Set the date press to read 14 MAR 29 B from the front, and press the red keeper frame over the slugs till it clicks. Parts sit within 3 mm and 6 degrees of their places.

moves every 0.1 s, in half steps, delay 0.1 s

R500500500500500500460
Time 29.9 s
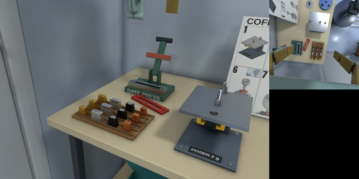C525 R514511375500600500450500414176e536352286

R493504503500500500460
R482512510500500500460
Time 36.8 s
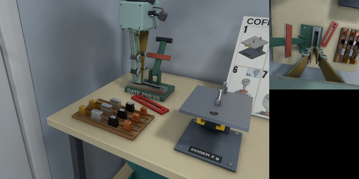C525 R506565422500600500450500413014e527408331

R500500500
hold
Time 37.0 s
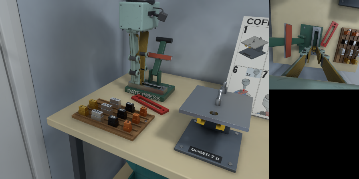C525 R506566422500600500450500413024e527408331

R500492500
R500478500
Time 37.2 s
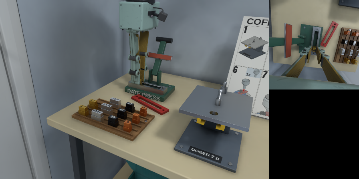C525 R506565422500600500450500413024e527408331

R494470487
R483476466
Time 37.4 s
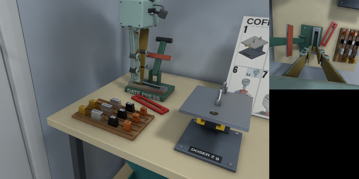C525 R505562421500600500450500413024e527405330

R469486443
R457494424
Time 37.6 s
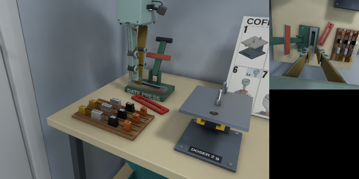C525 R503561417500600500450500413024e526403328

R451496411
R450500410
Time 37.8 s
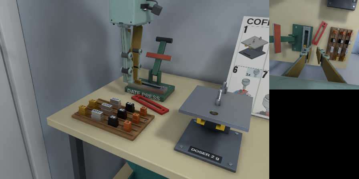C525 R497560406500600501450501413024e521395322

R452500410
R452500410
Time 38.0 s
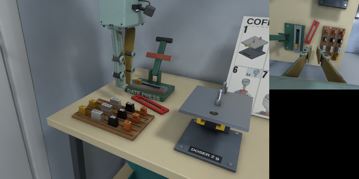C525 R492560396500600502450502413024e517390318

R454500415
R460504428
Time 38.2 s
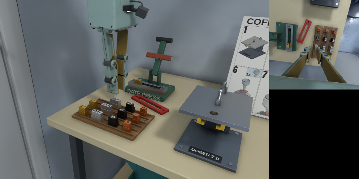C525 R488560389500600502450502413024e515388315

R472512450494498501500
R488520474
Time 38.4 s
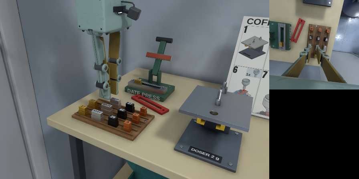C525 R483561381500600502451502413024e511385311

R497520493
hold
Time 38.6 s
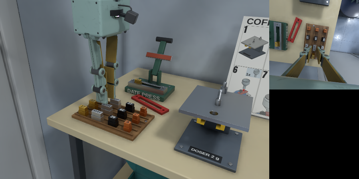C525 R483564380500600500451500413024e510386312

R500502500
hold
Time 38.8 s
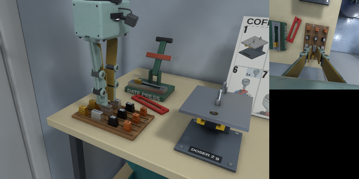C525 R483564380500600500451500413024e510386312

hold
R500508500
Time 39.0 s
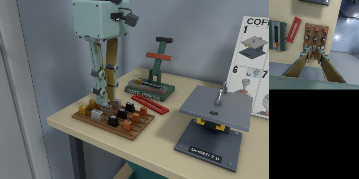C525 R483564380500600500451500413024e510386312

R500516500
R499522502500502500500
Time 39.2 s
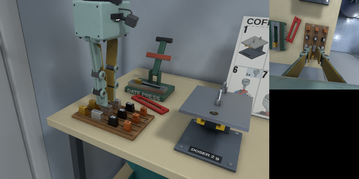C525 R483565380500600500451499413024e510387313

R500518500
R500512500
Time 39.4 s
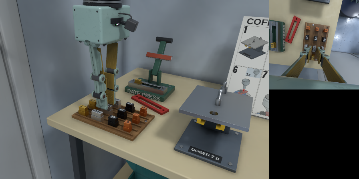C525 R483568380500600499450499413024e510389314

hold
R500502500
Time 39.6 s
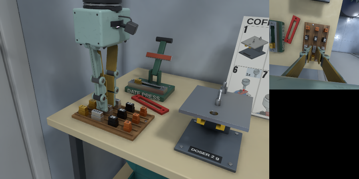C525 R483568380500600499450499413024e510389314

R500500500502500501476
hold
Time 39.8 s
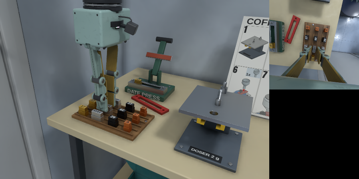C525 R483568380500600500450500413024e510389314

hold
hold
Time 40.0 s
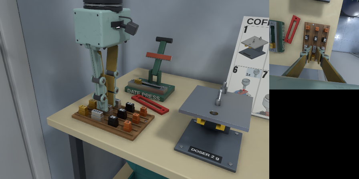C525 R483568380499600500450500413012e510389314

hold
hold
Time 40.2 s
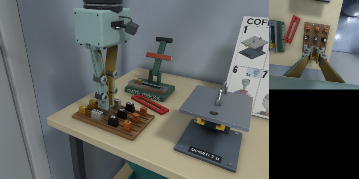C525 R483568380499600500450500413011e510389314

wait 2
R500484500
R500466500500502500500
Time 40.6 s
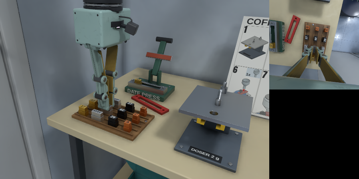C525 R483567380499600500450500413011e510388314

R504444505498518499500
R509438512498540499500
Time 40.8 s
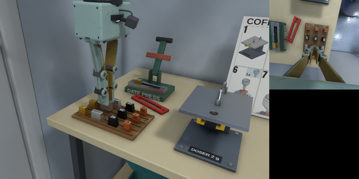C525 R483562380499600501446500416011e511385311

R516456519498562499500
R519484526498576499500
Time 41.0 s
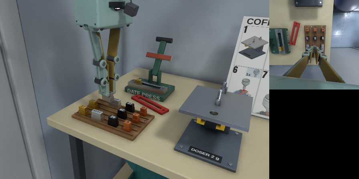C525 R485556382500600500429500430011e513382310

R524504534498584499500
R529502537500586500500
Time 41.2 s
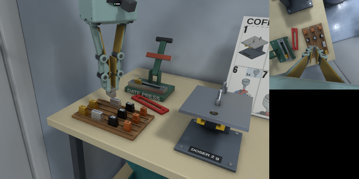C525 R487556386500600499411500455011e514384312

R531500540503586499500
R531500540503586499500
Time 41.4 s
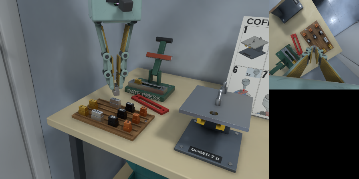C525 R491556390500600500401500486011e517385314

R533500542503584499500
R533500542503584499500
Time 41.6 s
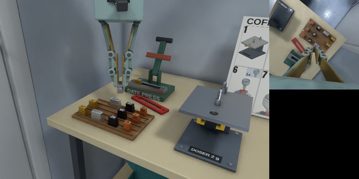C525 R494556394500600500402500518011e519387316

R531500540500586500500
R531500540500586500500
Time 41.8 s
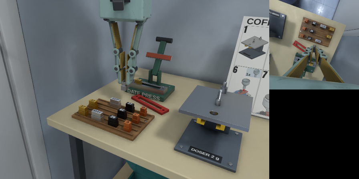C525 R497556399500600499412500548011e521389318

R533500542503586499500
R530500542503586499500
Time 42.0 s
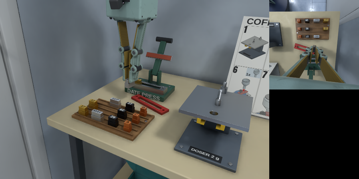C525 R501556403500600499432500573011e524391320

R532500543503584499500
R531502540501584498500
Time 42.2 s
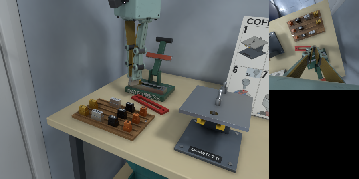C525 R504556408500600500458500591011e526393322

R531502538501586498500
R529500537503586499500
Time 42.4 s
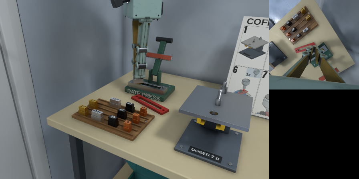C525 R508556412500600499489501599011e528396324

R525500532503586499500
R518500528503582499500
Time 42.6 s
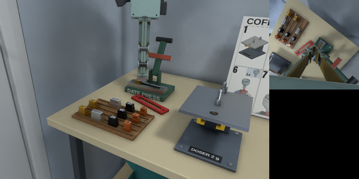C525 R510556415500600500521501598011e530397326

R513506517501560498500
R508508510501532498500
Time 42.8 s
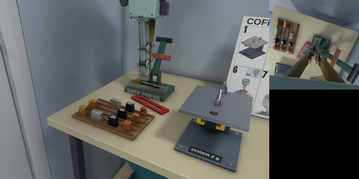C525 R512556417500600499544500590011e531399327

R504508505502512501500
R502504501
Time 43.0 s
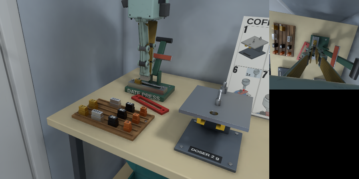C525 R512557418500600500549500587011e531399327

hold
R500500500501500498500
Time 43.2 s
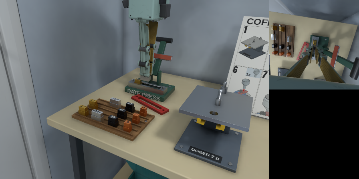C525 R512558418500600500549500587011e531399327

R500498500
hold
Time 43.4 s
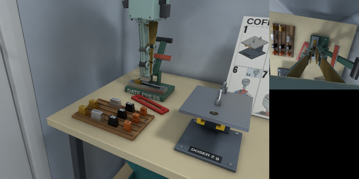C525 R512557418500600500549499587011e531399327

R500502500
R500508500499500502500
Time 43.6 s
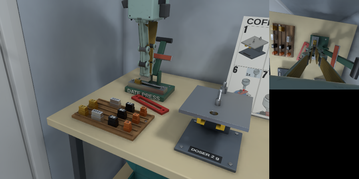C525 R512558418501600500549499587011e531399327

R500516500
R500522500
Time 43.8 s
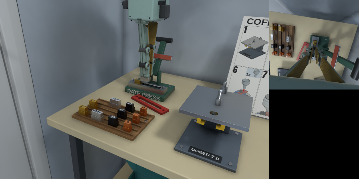C525 R512559418500600500549500587011e531400327

R500522500500502500500
R500520500
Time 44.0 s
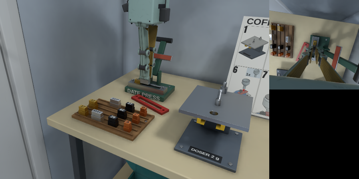C525 R512562418500600500550500587011e531402329

R500518500
R500516500
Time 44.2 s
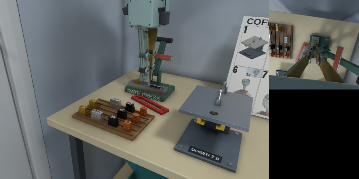C525 R512564418500600500550500587011e531403329

R499514502
hold
